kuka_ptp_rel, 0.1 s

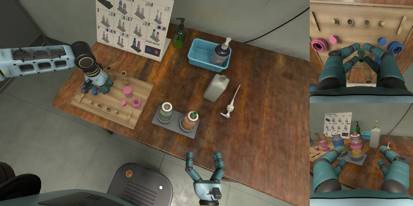R joints -64 11 2 135 -33 20 128, 323 -188 132, 94 33 -7, 33 -94 0, 81, tips 18 -49 131, 19 49 131, -19 49 131, -19 -49 131. L joints 96 63 -115 104 88 -70 -48, 457 303 97, 1 0 -100, -2 100 0, 7, tips 19 12 131, 19 -11 131, -19 -14 132, -19 15 132. Torso joints 679. Base. Camera 211 -41 711, 39 14 -91, 36 -93 1

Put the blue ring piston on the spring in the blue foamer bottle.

R: PTP_REL {A1 0.03, A2 -0.03, A3 -0.01, A4 -0.07, A5 0.00, A6 0.05, A7 -0.03}
L: PTP_REL {A1 0.18, A2 -2.68, A3 1.12, A4 0.35, A5 0.72, A6 -1.05, A7 4.99}
L: GRIP(9.8)
L: SET_middle({middle_x 0.0, middle_y 0.5, middle_z -1.0})
L: SET_ring({ring_x 0.0, ring_y -1.1, ring_z 0.1})
